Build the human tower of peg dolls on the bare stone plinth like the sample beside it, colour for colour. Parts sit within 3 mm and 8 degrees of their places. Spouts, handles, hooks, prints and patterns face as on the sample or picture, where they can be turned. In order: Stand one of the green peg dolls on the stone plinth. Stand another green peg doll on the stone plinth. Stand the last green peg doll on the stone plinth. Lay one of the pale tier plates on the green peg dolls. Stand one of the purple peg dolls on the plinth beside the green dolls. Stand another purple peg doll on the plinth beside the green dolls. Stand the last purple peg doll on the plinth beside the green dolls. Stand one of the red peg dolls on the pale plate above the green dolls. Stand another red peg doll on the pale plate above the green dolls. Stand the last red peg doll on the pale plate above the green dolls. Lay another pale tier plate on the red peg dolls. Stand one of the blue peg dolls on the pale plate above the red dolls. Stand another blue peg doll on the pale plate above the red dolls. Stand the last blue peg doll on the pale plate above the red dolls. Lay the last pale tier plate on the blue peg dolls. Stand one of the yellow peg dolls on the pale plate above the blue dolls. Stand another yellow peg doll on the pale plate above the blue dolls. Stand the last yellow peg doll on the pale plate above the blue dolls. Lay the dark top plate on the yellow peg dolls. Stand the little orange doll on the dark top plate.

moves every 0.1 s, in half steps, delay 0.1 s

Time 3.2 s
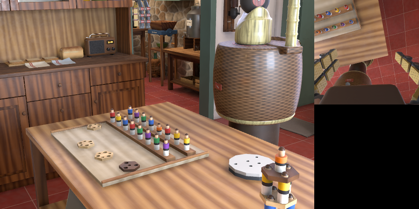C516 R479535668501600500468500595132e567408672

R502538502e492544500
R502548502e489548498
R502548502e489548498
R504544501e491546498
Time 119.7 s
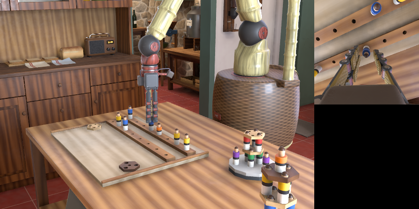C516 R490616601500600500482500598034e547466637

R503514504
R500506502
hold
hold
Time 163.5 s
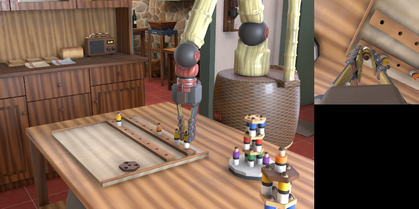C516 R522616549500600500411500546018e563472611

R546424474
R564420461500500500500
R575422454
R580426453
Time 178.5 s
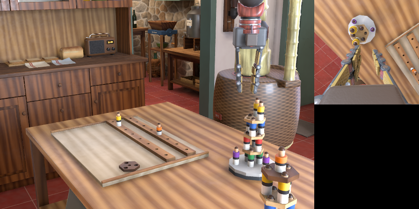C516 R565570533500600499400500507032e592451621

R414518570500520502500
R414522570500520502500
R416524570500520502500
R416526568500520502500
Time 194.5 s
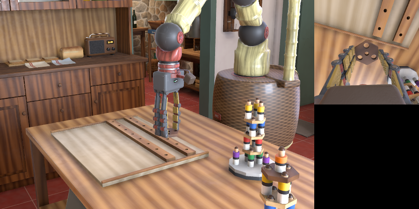C516 R508598521499600500563500578057e559479600

R598436501502464498500
R596436503502464498500
R596434503502464498500
R596436503500466498500
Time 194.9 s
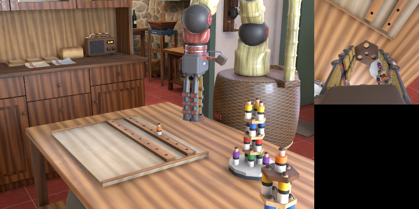C516 R528585521499600500542500591057e571468605

R596436501500466498500
R598438501502466500500
R600440500502468500500
R600448500502470498500
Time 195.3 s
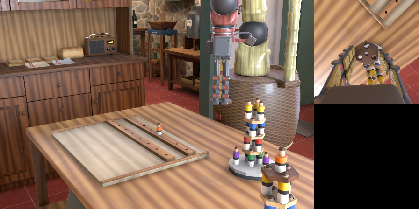C516 R548573521499600500518500598057e582459611

R596460503502472498500
R582478502500478498500
R564498502500486498500
R539512502
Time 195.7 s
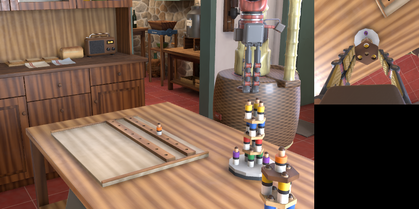C516 R567565521499600500499500600057e591454614

R519518502500498500500
R505512503
hold
hold
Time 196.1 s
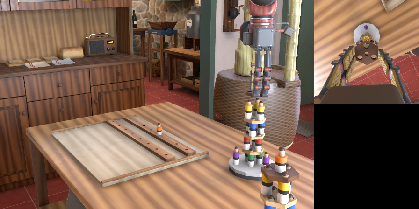C516 R572569521499600501496499600057e593454614

hold
R502504502
R502512502
R502518502
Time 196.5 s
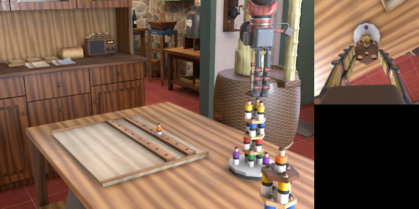C516 R572569521499600500496500600057e593455614

R501518504
R501516506
R501514504500500500500
R503512504
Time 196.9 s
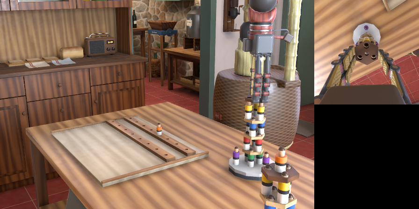C516 R572573521499600501496499600057e593456612

R502512502
hold
hold
R501496504
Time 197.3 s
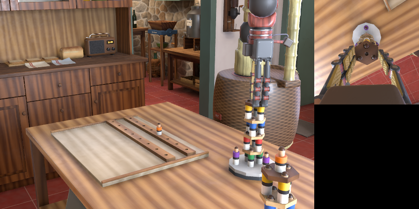C516 R572576520499600501496499600057e592457611

hold
R501496504
hold
R501496504500500500511
hold
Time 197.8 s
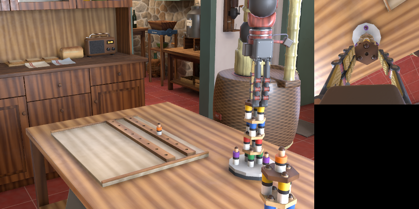C516 R572576521499600501496499600057e592457611

hold
hold
hold
hold
hold
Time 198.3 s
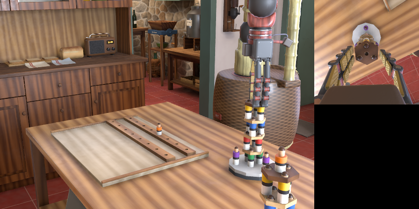C516 R572576521499600501496499600068e592457611

hold
R503490504
R502480502
R499466504500500500466
R494454509
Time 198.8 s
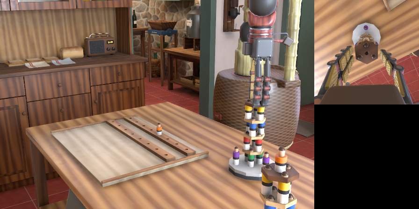C516 R572575521499600501496499600068e592456612

R484456520
R468470533500498500500
R452490546500496500500
R438506557500496500500
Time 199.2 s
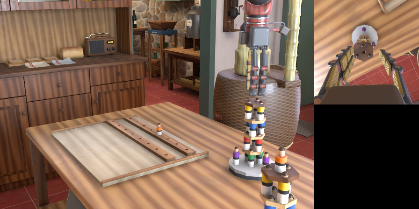C516 R569568524500600501496499600062e592453616

R430522567500496500500
R427532572500494500500
R427538572500494502500
R427542572500494502500
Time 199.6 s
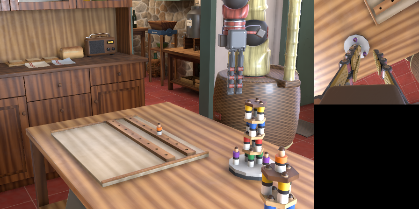C516 R555572536500600500492500600034e587451623

R427544572500494502500
R427544572500494502500
R427544572500494502500
R429544571500492502500
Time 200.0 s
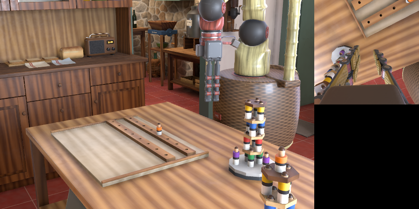C516 R539582551500600500488500599034e580452626

R428546569500492500500
R428546569500494500500
R427546572500494502500
R427546572500494502500
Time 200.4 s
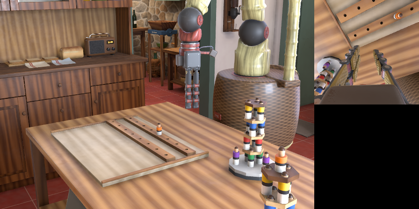C516 R524592565501600500483500599034e572455629

R428546569500494502500
R428546569500494502500
R433544564
R444540556500496502500
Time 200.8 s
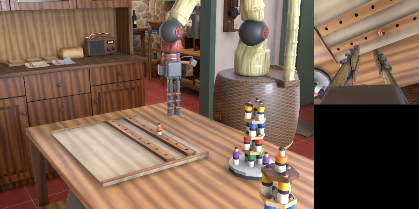C516 R509602579501600500479501598034e562459631

R457532541
R475522525
R489512515
R497502507
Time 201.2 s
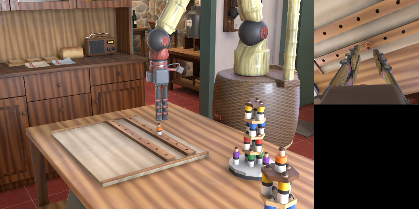C516 R499610587501600500477501597034e554463633

hold
hold
R500504502
R500512502
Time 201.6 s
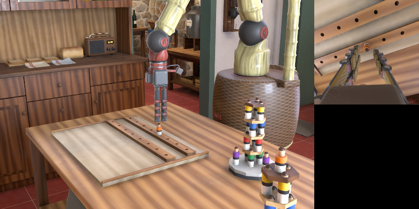C516 R498610588500600500477500597034e554464633

R501528504
R501538504
R501540504
R500530502500500502466
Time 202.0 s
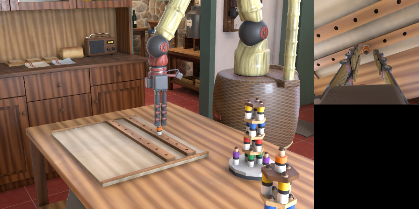C516 R498616588501600500477500597034e551467631

R503522504
R503514504
R501506504498500500500
R500500502
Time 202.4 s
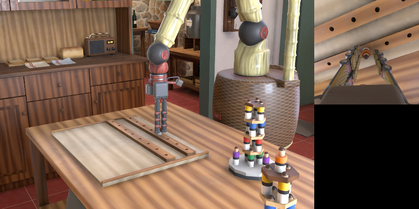C516 R498622588500600501477499597034e549470629

hold
hold
hold
hold
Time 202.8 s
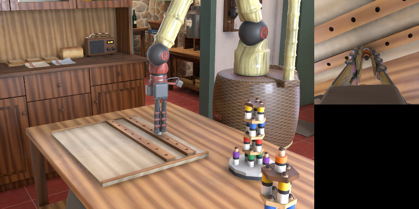C516 R498622588500600500477500597019e549470629

R500486502
R502474502
R511460494
R523452483
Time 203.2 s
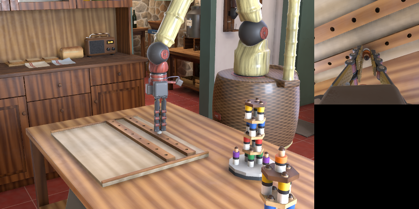C516 R498620588500600500477500597018e550469630

R540442465500498500500
R556438452500496500500
R564436444500496498500
R568436442500496498500
